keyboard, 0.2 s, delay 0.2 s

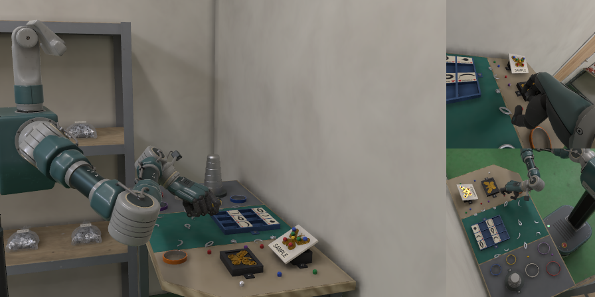R -44 485 1281, 30 95 8, 86 -24 -45, 18, tips 17 24 107, 17 70 107, 7 43 74, -9 40 66, -21 39 60. Base. Camera 573, 0 22 98, 100 -1 0

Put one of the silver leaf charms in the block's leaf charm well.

> d2 f24 w2 k2 j7
